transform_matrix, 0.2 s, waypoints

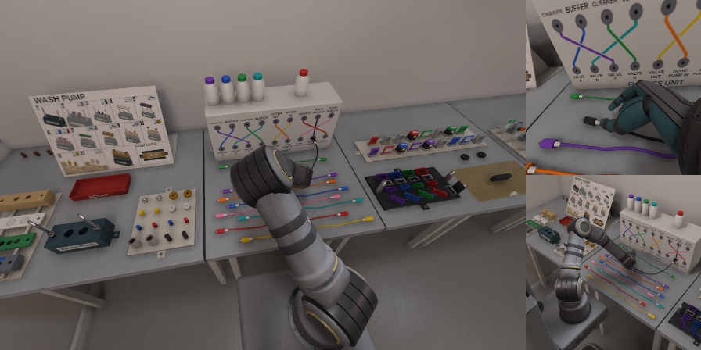R 534 86 45, 14 77 -62, 97 -23 -6, 11, tips 13 23 104, 13 56 106, 5 36 62. Base. Head -10 51. Camera 15 146 675, 62 -11 -78, -17 -98 0
matrix: 0.188 0.971 0.144 0.534 0.599 -0.230 0.767 0.086 0.779 -0.058 -0.625 0.045; gripper: 0.011; thumb: 0.013 0.023 0.104; index: 0.013 0.056 0.106; middle: 0.005 0.036 0.062
base: 0.000 0.000 0.000
head: -0.174 0.889

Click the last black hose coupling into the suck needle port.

matrix: 0.219 0.959 0.181 0.535 0.558 -0.275 0.783 0.090 0.800 -0.070 -0.595 0.035; thumb: 0.012 0.023 0.104; index: 0.013 0.056 0.105; middle: 0.005 0.037 0.062
